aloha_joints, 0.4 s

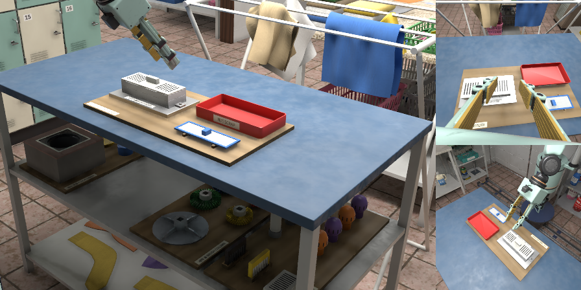R joints -26 37 116 78 -20 -44, 839 275 179, 59 -8 -80, -21 -98 -5, 66. Torso joints 164. Camera -170 -772 645, 68 57 -45, 65 -76 0
[-0.462, 0.639, 2.025, 1.364, -0.352, -0.764, 0.38, 0.164]

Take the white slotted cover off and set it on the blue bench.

[-0.511, 0.698, 1.933, 1.376, -0.315, -0.934, 0.38, 0.164]
